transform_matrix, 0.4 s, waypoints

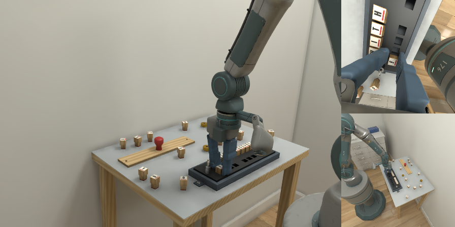R 389 -73 36, -3 0 -100, -99 12 3, 24. Camera -35 643 494, 63 -70 -34, -74 -67 2
matrix: -0.116 -0.993 -0.029 0.389 -0.993 0.116 0.005 -0.073 -0.001 0.030 -1.000 0.036; gripper: 0.024

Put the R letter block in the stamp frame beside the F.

matrix: -0.115 -0.993 -0.029 0.387 -0.993 0.115 0.005 -0.072 -0.001 0.029 -1.000 0.043
